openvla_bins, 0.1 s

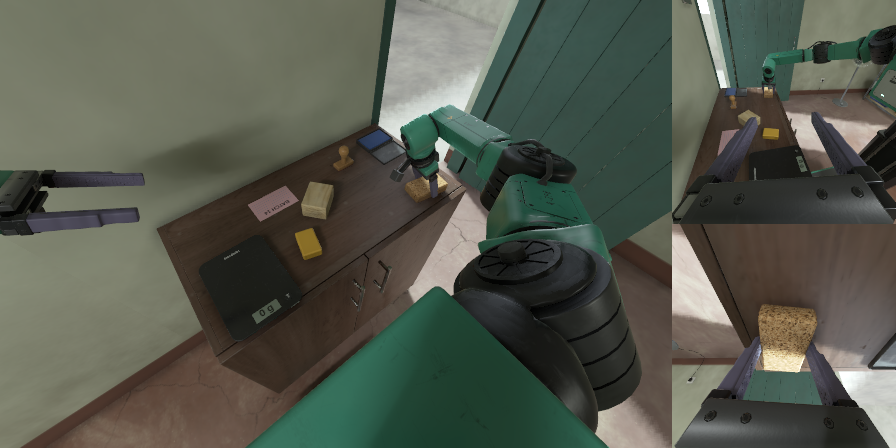R 268 -114 814, 36 38 85, -47 -71 52, 61. L -282 -39 378, 89 -9 44, 40 61 -68, 80. Camera 1414, 0 -59 -81

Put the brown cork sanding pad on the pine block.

128 126 126 128 128 128 171 128 128 128 128 128 128 255
